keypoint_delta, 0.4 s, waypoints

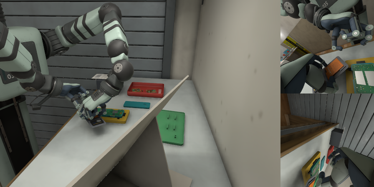R -204 320 614, 76 64 -11, 14 1 99, 28, tips 13 11 90, 13 67 92, 5 37 62, -8 34 55. L -164 336 537, -11 98 14, 85 3 52, 22, tips 14 -15 91, 14 -62 92, 5 -38 53, -9 -37 47. Base. Camera 376, 0 41 91, 100 -1 0

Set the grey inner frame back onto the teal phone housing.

R501499500497502496499502504t500499501i500500500m500500500r500500500 L536501557453497488503499484t500495498i500505498m500501501r500501501 B500500500
